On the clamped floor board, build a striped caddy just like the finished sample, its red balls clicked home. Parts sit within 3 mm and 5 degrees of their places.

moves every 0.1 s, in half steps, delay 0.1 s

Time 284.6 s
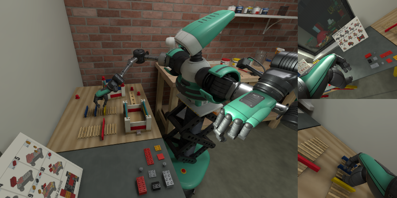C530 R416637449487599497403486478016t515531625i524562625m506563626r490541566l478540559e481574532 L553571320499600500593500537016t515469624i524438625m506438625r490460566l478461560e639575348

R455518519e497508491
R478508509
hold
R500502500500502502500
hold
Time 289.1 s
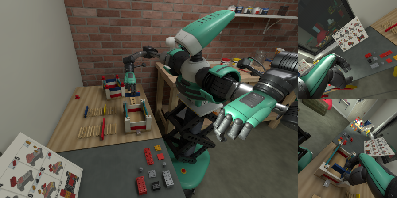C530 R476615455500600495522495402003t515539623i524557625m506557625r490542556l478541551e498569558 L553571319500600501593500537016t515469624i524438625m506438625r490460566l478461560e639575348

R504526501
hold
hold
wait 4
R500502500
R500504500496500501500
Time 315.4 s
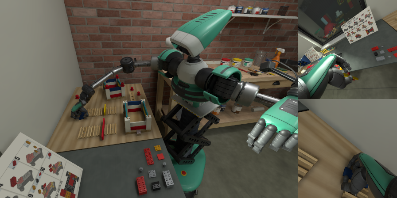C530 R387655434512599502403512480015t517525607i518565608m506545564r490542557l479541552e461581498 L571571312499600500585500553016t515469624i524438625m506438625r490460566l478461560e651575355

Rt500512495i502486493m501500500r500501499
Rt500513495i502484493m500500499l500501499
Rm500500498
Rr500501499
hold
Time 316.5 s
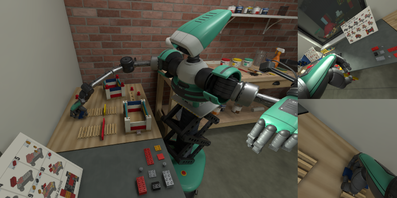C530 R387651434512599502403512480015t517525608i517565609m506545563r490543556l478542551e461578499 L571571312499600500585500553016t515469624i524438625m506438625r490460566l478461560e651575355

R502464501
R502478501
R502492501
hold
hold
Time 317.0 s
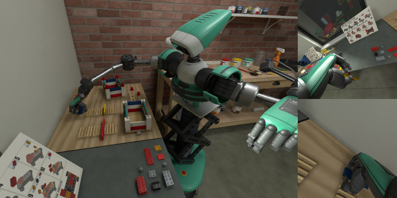C530 R387644434512599502403512480015t517525608i517565609m506545563r490543556l478542551e461577501 L571571312499600500585500553016t515469624i524438625m506438625r490460566l478461560e651575355

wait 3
R518486496492492504500 L477498494503496499500t500505500i499495500m500495500
R539472492485480507500 L447498488504492499500
R561460489478468514500 L417502482505486498500
R579454485470458519500e528488603 L396506477507482498500i500498500
R589450482465452522500e535492601 L384508475509480499500
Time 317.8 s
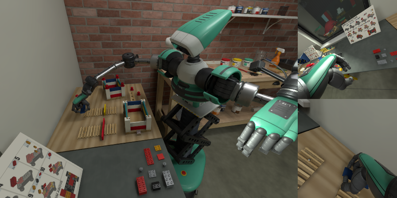C530 R395639432506600494406504466015t517525608i517565609m506545563r490543556l478542551e463575513 L561571309501600504582498558025t515473624i523434625m506433625r490460566l478461560e644572348

R593448481465450522500 L379508478509480499500
R595448482466450520500 L377510490510478497500
R591450482466452520500 L380512505510476497500
R584454482466454518500t499514493 L394512527508476496500e410484471
R577458484469456517500 L407510542507478498500
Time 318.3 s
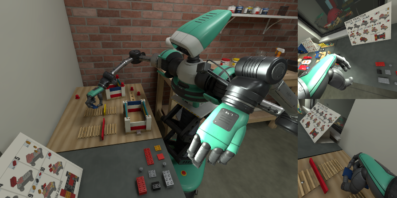C530 R419625426495593463432470433015t517525608i517565609m506545563r490543556l478542551e474575536 L529574306502599514569489572026t515473624i523433625m506433625r490460566l478461560e616568332

R568462487473464516500 L425506546507480498500
R554470489476472513500 L444508546507482498500
R546476488482474511500 L457506546507486498500
R544476488483476511500 L461506546506488500500
R544476488482476511500 L463506547504488499500
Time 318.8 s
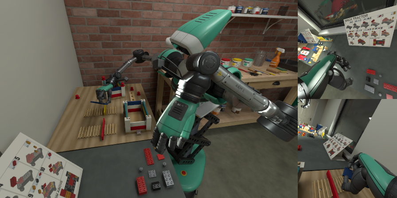C530 R438615422498581441464444425014t516525608i517565609m506545563r490543556l478542551e481577544 L508576320501598522554481582026t515473624i523433625m506433625r490460566l478461560e596565329

R544474490482474511500 L464504549505488498500
R544474490483474511500 L466504550507488498500
R544474488481474512500 L466504550507488498500
R549472485479472512500 L461506559507486498500
R556470485478468514500 L452508572507482498500e441484512
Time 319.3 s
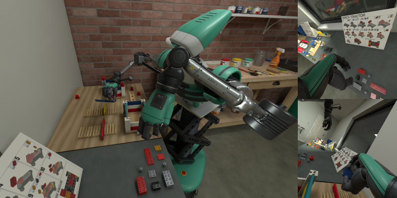C530 R451608418506569428489429430014t516525608i517565609m506545563r490543556l478542551e482584545 L499578334500596527543476587026t515473624i523433625m506433625r490460566l478461560e584564330

R556468485476468515500 L444510584510480497500e441464518
R546472488479472512500e503554484 L437510592511478498500e435454524
R534478493484480509500e505544487 L433510597511476498500e427454534
R518488496492490504500 L432510599512476496500e418464542
R507496498497496501500 L433510602512476496500e420466549
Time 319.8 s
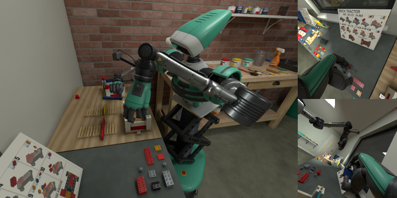C530 R463601415516558420512419443014t516525608i517565609m506545563r490543556l478542551e483594543 L484581355497594534526468591026t515473624i523433625m506433625r490460566l478461560e569555335

Re500498500 L433512602511476498500e422468556
L433510602511476498500e421478564
L433514602511476498500
L434510600511476498500
L438510595511478498500
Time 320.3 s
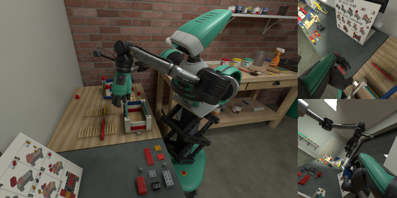C530 R464600415517557420513418444014t516525608i517565609m506545563r490543556l478542551e483595542 L465584384491590543503458590026t515473624i523433625m506433625r490460566l478461560e546549352

L446508585511480499500
L459508564509484499500
L472506543504490499500
L487502521
hold
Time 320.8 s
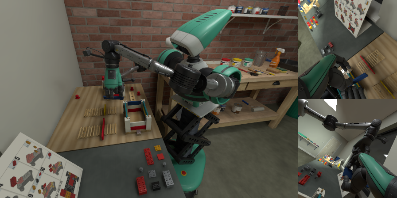C530 R464600415517557420513418444014t516525608i517565609m506545563r490543556l478542551e483595542 L451586405486587548487451586026t515473624i523433625m506433625r490460566l478461560e531551371

hold
hold
hold
hold
hold
L490516511502504494500t500499500i500501500m500501500e490496522
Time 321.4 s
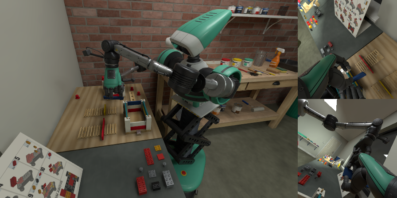C530 R464600415517557420513418444014t516525608i517565609m506545563r490543556l478542551e483595542 L451586405485587548487451586026t515473624i523433625m506433625r490460566l478461560e532551371

L480530521502510488500t500497500m500502500r500499499l500500499e482498547
L479534524500512487500t500499500m500501500r500499500l501500500e478510552
L484530522501510492500t500497500i500502500m500502500e479512542
L490528516500506494500t501491498i500505499m500504499r500500498l501499498
L496522511t500499500i500501500m500501500r500501500l500499500
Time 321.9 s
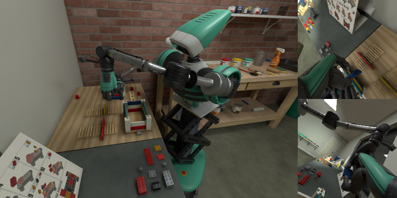C530 R463600415517557420513418444014t516525608i517565609m506545563r490543556l478542551e483595543 L447594410497587549490451586021t515471624i523434625m506435625r490459566l479461560e527552381

L499518510t500503501m500499501
L501516511i500497501r500500501l500500501
L502510507m500498500
L501504503
hold
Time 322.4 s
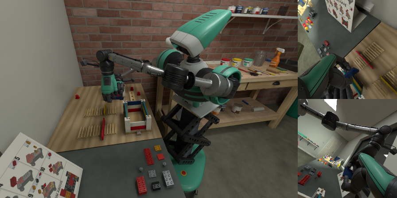C530 R464600415517557420513418444014t516525608i517565609m506545563r490543556l478542551e483595543 L447598412497587549490451587023t515472624i523434626m506434625r490460566l479461559e526554382

hold
Lt500496500i500503500m500502500
Lt500494500i500506500m500504500
Lm500504500
Lt500495500i500506500m500504500
Lt500495500i500506500m500504500
Li500506500m500504500
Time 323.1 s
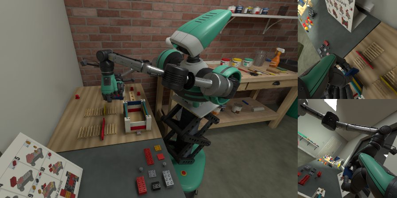C530 R464600415517557420513418444014t516525608i517565609m506545563r490543556l478542551e483595543 L447598412497587549490451587011t515466625i524441626m506439625r490460566l479461559e526554382

Lt500495500i500506500m500504501
Lt500500499i500501499m500504500
Lt500500499m500505500
Lm500506499
Lt500491498i499506499m500502499
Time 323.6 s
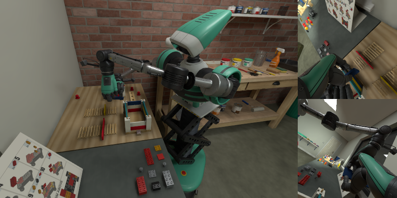C530 R464600415517557420513418444014t516525608i517565609m506545563r490543556l478542551e483595543 L447598412497587549490451587006t515465625i524444626m506443626r490460566l479460559e526554382

Lt501484495i499509498m500504497r500500497l500500498
Lt502479493i498511497m499506496
Lm499507496r500500497l501500497
Lr500500497
Lr500500497l501499498
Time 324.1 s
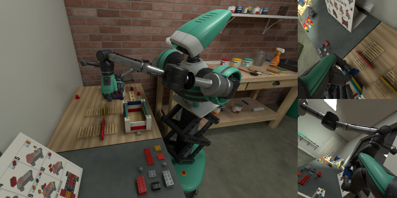C530 R464600415517557420513418444014t516525608i517565609m506545563r490543556l478542551e483595543 L447598412497587549490451587003t515463624i524446626m506444625r490460563l479460557e526554382

Ll500500498
Lr500500497l500500498
hold
Li497511496r500499497l500499498
hold
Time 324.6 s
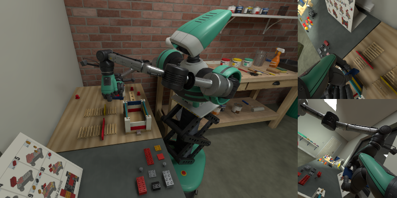C530 R464600415517557420513418444014t516525608i517565609m506545563r490543556l478542551e483595543 L447598412497587549490451587003t515463624i524446626m506444625r490460559l479460554e526554382

hold
Rt500507497i502492496 Lr500499499l500499498
Rt499500500i500499500
Rt500499500i500501500
Rt500498500i500502500 Lr499499499
Rt500497500i500503500
Rt500496500i500503500
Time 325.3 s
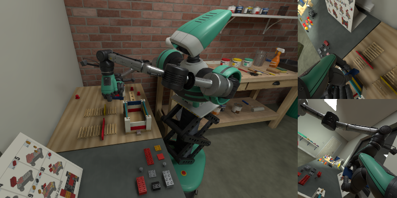C530 R464600415517557420513418444017t516523608i517567609m506545563r490543556l478542551e483595543 L447598412497587549490451587003t515463624i524446626m506444625r490458556l478458551e526554382

Rt499492500i499509499m500499504r500498503l500498502
Rt499494499i499509498m500498507r500499503l500499502
Rt500497499m500499509r500498506l501498506
Rl500500504
Rm500501504l500499502
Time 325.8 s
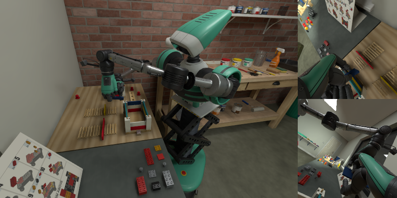C530 R464600415517557420513418444028t516517607i516577607m506543572r490541562l479540556e483595543 L447598412497587549490451587003t515463624i524446626m506444625r490458556l478458551e526554382

Rm500501502r500500502l500500502 Lt503482494i497512495m500506497r500499499
Rm500500502r500500502
Rr500500502
Rr500500502l500500502
hold
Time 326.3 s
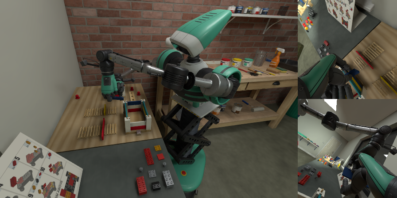C530 R464600415517557420513418444028t516517607i516577607m506543574r490541565l478540558e483595543 L447598412497587549490451587003t515463625i523447626m506444625r490457556l478458551e526554382

R499492510e506500506
R494480530r500499501l501499501e515492518
R477478549507506498500e521476531
R451486562516514497500e522458535
R428496562523522495500e517452529
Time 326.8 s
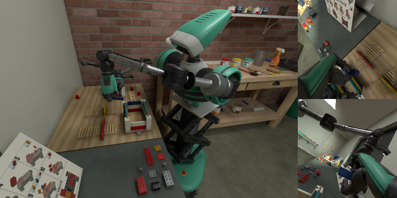C530 R460597423515560421511420441028t516517607i516577607m506543574r490540566l479539560e486592546 L447598412497587549490451587003t515463625i523447626m506444625r490457556l478458551e526554382

R412504559527526495500e511460518
R407510557529526495500e505474510
R405512556529526495500e497484501
R403512555529528495500e491488495
R403512556531528496500e488492492 L500498500
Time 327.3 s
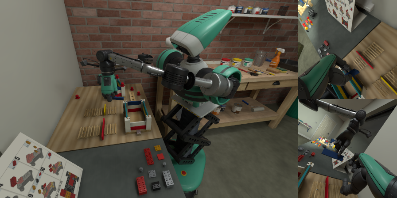C530 R434600439501578437490438423028t516517607i516577607m506543574r490540566l479539560e489584551 L447598412497587549490451587003t515463625i523447626m506444625r490457556l478458551e526554382

R403512556531528496500
R403512554529528495500
R403514554529528495500
R403516554531528496500 Lt505482494m500506498
R407514550531528496500
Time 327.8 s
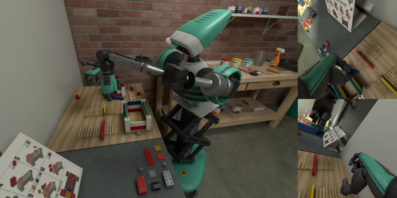C530 R404605457492593465463464414028t516517607i516577607m506543574r490540566l479539560e481588543 L447598412497587549490451587003t515463625i523447626m506444625r490457556l478458551e526554383

R414512547528526497500
R430510537524520498500
R449508527517514500500
R470504515510508501500
R488500504506504502500
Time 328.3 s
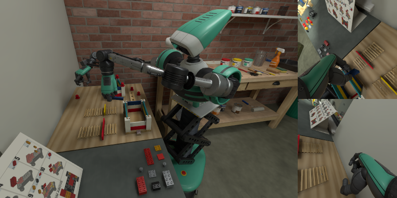C530 R388608466491598483448481417028t516517607i516577607m506543574r490540566l479539560e474589533 L447598412497587549490451587003t515463625i523446626m507444626r490457556l478458551e526554383

hold
hold
R502500501
Rt501500501i500501502m500500501
Rt502496508i500507511m499501512
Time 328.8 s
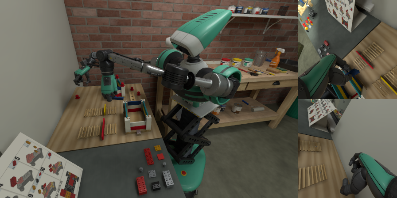C530 R387608467490598485448482417028t516517607i516577608m506543574r490540566l479539560e473589532 L447598412497587549490451587003t515463625i523446626m507444626r490457556l478458551e526554383

Rt502486515i502518517m499511532
Rt499477515i504524514m499540547
Rt497477509i506519506m501559538 Li497513494m499506497
Rt499484502i504507501m501545519
Rt499493499i504503499m501526502
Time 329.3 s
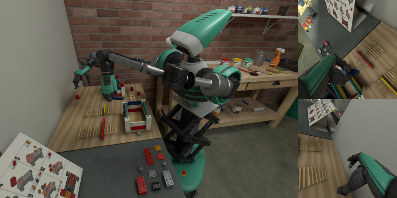C530 R387608467490598485448482417093t515491624i521604625m506595626r490540566l479539560e473589532 L447598412497587549490451587003t515463625i523447626m506444626r490457556l478458551e526554383

Rt500497499m500512499
Rm500508500
hold
hold
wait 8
L506500500499512504500
